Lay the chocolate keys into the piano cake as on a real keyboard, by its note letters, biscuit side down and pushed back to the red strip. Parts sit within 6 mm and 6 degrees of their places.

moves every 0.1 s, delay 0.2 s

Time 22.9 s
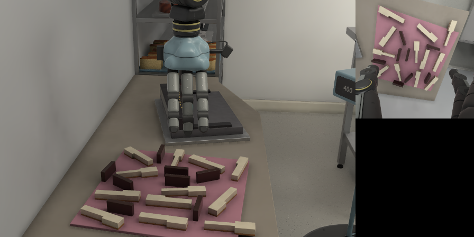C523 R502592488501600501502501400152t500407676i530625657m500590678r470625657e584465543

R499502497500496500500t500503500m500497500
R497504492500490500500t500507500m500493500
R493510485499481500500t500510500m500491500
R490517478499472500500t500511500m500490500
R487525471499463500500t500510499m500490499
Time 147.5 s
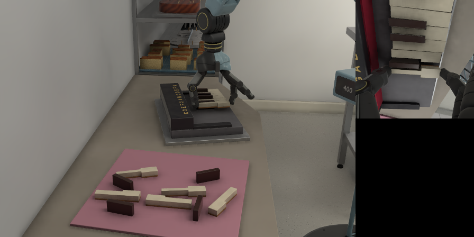C523 R528633609503600500599497517105t500437677i530623659m500566679r470626656e571475549

R499502505
R499501503
hold
hold
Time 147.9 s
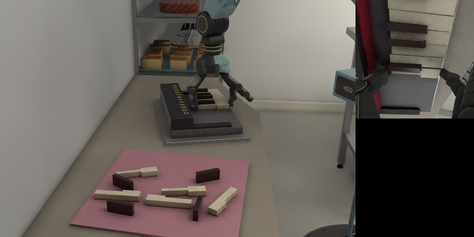C523 R527634611503600500599497517105t500437677i530623659m500566679r470626656e569476551

hold
Rt500495500m500504500
Rt500493499m500505499
Rt500492499m500507499
R500500500499500500500t500494499
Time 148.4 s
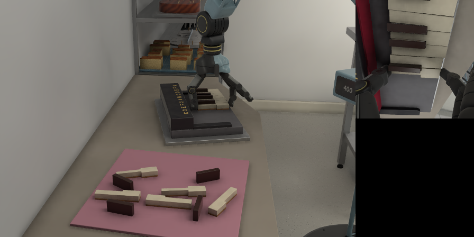C523 R528634611503600500599497517106t500437677i530623659m500566679r470626656e570476551

Rt500496500m500501500
Rt500498500
Rt500499500m500498500
hold
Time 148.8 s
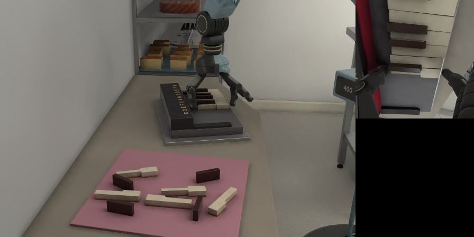C523 R528634611503600499599498517119t500430676i530623658m500572678r470626656e569476552

hold
R500494500t500503500i500502498m500497500r500499501
R500486500t500507500m500494500e510491499
R499475498500499500500t500510500m500491500
R497469494500497500500t500509500i500502498m500490500
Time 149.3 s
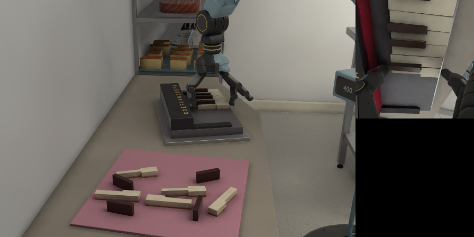C523 R527632611503600499599497517116t500430676i530623659m500569678r470625656e570476551

R493473483500492500500t500507500m500489500
R488482472500486500500t500505500m500489500
R481491460501479500500t500505500m500488500
R476497451501474500500t500506500m500495500
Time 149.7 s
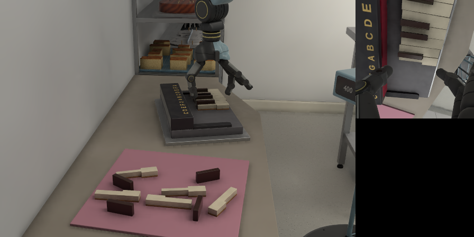C523 R525621604502600500596498528093t500440676i530622659m500556678r470625656e579469547

R473500443500471499500t500508500m500495500
R472500441500469499500t500508500m500497500
R472501440500469500500t500499500i500502498m500494500r500499501
R473500440500469501500t500503500i500500499m500489499r500496504
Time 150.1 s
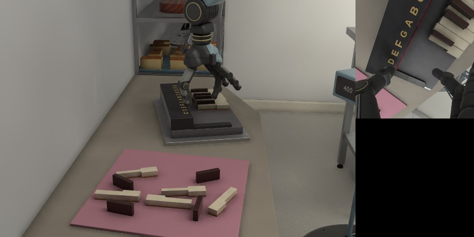C523 R516620585503600502580497559080t500446676i530622660m500549678r470625656e581468540

R473500440499469500500i500503497m500499500r500500501
R472500440499469500500m500499500
R472501440500469500500t500503500i500505496m500505501
R473500440500469501500i500505496r500501499
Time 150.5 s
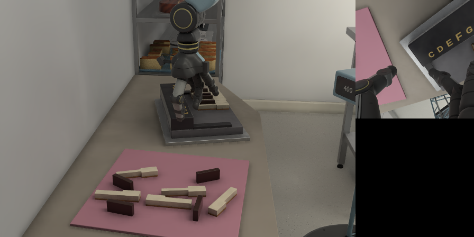C523 R503620556502600503540496591071t500449676i530620661m500543678r470624658e580470530

R473500440499469501500i500505496m500503500
R473500441499469500500i500502498
R472500441500469500500
R472500440500469501500
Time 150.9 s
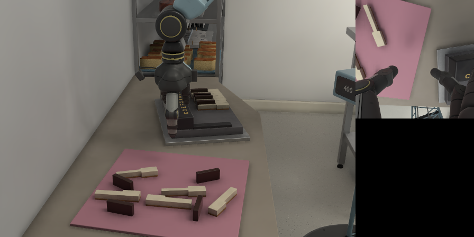C523 R493620534500600504501496600073t500450676i530624658m500546678r470623658e578473525

R473500440499470501500
R473501441499470501500
R472502441499469501500
R473505441500469500500
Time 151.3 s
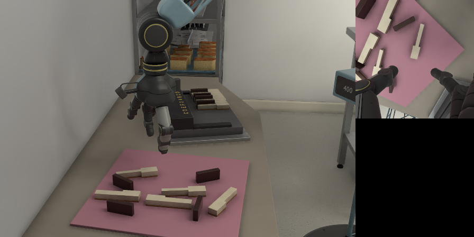C523 R481620509499600504457496590073t500451676i530625657m500547678r470623658e574480518

R473511442500470501500
R474517444499471501500
R477521451499474501500
R481522461499479501500
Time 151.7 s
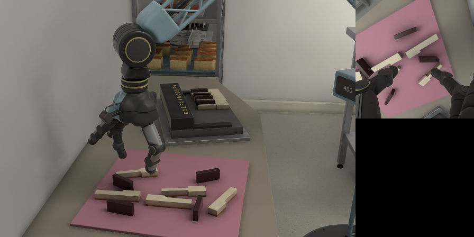C523 R469624481497600503419496558073t500451676i530625657m500547678r470623658e564494510

R487517473499486501500
R492511484499492501500
hold
R500501499
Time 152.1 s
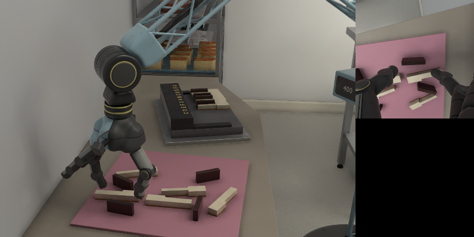C523 R463631468496600502407496537073t500451676i530625657m500547678r470623658e558505506

hold
R500500500500500500500
hold
hold
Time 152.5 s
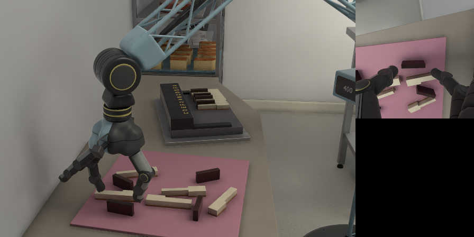C523 R463632468496600502407495537073t500451676i530625657m500547678r470623658e558505506

hold
hold
R500500501
hold
R500500501
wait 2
R501505500500499500500
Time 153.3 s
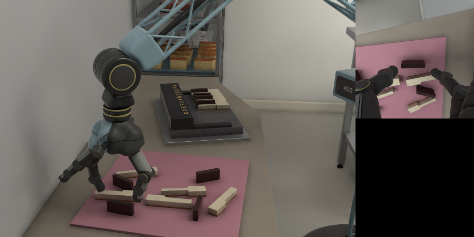C523 R463632468496600502407496537073t500451676i530625657m500547678r470623658e558505506

R502510499
R502514499
R501514499
R500512500
R500508500
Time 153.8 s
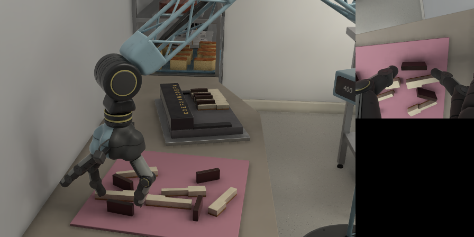C523 R463635468496600502407496536073t500451676i530625657m500547678r470623658e557507505

hold
hold
hold
Rt500507500i500502498m500494500r500502498
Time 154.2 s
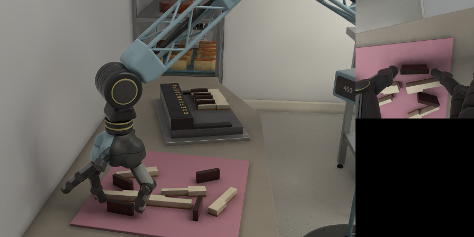C523 R463639468496600502407496536073t500451676i530625657m500547678r470623658e556509505

hold
Ri500501499
Rm500495500
Rm500495500
Rt500503499m500495500
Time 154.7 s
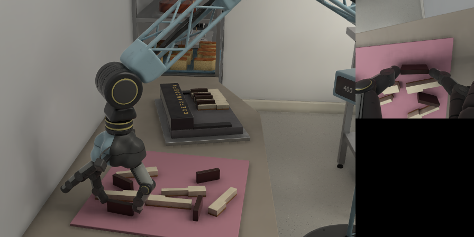C523 R463639468496600502407495536062t500456676i530626655m500541678r470623659e556509505

Rt500505499
Rt500506499
Rt500506499
Rt500506499
hold
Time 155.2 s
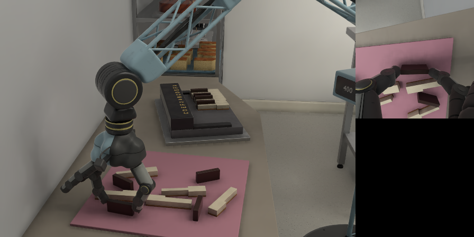C523 R463639468496600502407495536061t500457676i530626655m500541679r470623659e556509505

hold
R500493500
R500485501
R501470503499501500500
R503460507499504500500
R508457518500510499500
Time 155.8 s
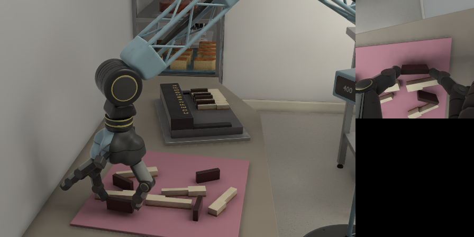C523 R463636468496600502407496536060t500458676i530626655m500542679r470623659e557507505

R513464530501517499500
R519476543500524499500e519467517
R524488554500530500500e519468518
R526496561500533500500
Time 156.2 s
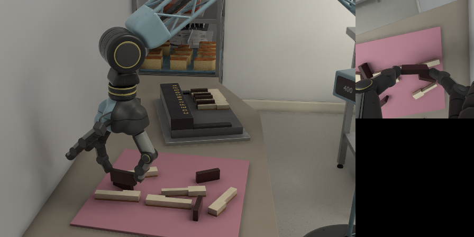C523 R467619477496600502415496553060t500458675i530626655m500542679r470623659e566492511

R527499562500534499500
R528500563501535499500
R528500563501535499500
R527500562501535499500
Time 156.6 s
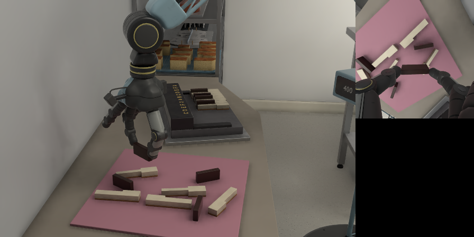C523 R477617499497600502444496583060t500458675i530626655m500542679r470623659e572482517

R527500563501535499500
R527500563501535500500
R528499563501535500500
R527499563500535499500
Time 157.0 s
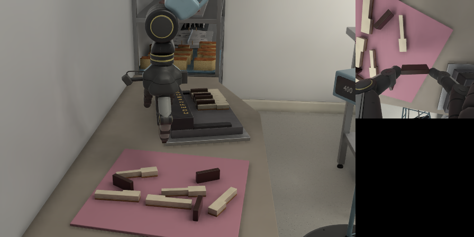C523 R490617529499600504499496600060t500458675i530626655m500542679r470623659e579473524

R527500563500535499500
R527500564501534499500
R528500563501534499500
R528500563501535499500
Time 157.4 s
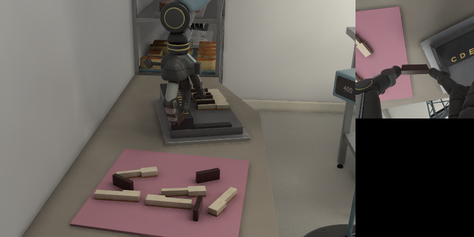C523 R501617555501600503549497587060t500458675i530626655m500542679r470623659e582470530

R527501563501535500500
R527501562501534500500
R527504560500533499500
R524509553500529499500
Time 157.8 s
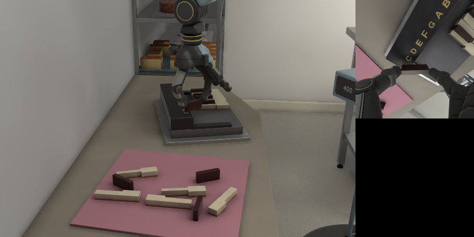C523 R512617582503600502585496552060t500458675i530626655m500542679r470623659e581469537

R519513544501524499500
R513511530501517500500
R508508518501510500500
R504504509
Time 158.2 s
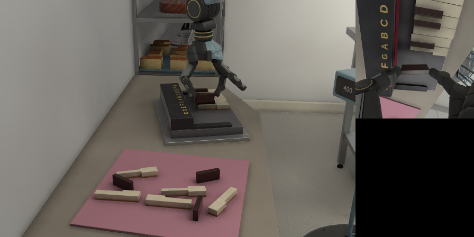C523 R522621603504600500599496515060t500458675i530626655m500542679r470623659e575472543

R501501502
hold
R500499499500500500500
R500501500
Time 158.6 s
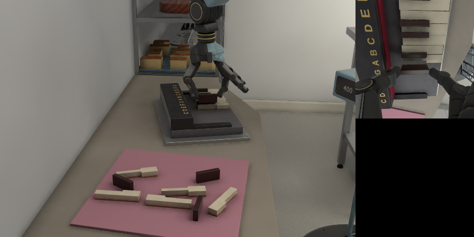C523 R523623606504600501600496509060t500458675i530626655m500542679r470623659e574473544

R500504499500500499500
R501508498501500498500
R501513498
R500515499
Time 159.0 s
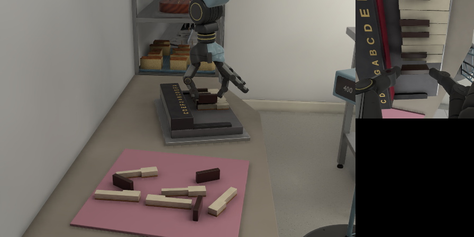C523 R523624606505600501599495509060t500458675i530626655m500542679r470623659e573474543

R500513500
R500509500
R501506500
R500503500
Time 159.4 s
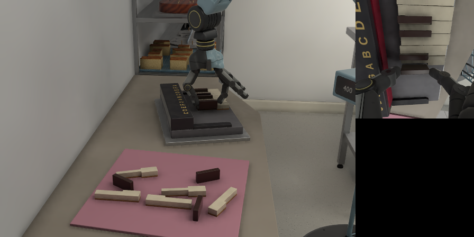C523 R523629605506600501599494508060t500458675i530626655m500542679r470623659e570476543

R500501500
hold
hold
Rt500490500m500507500
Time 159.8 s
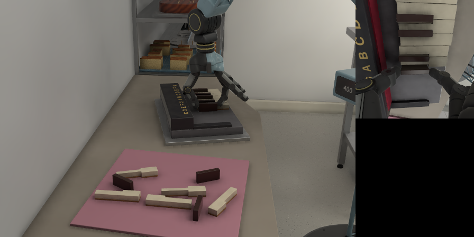C523 R523631605506600501599494509060t500458675i530626655m500542679r470623659e569477544

hold
Rt500489500m500507500
Rt500495500
Rt500500501m500501499
Rt500503500
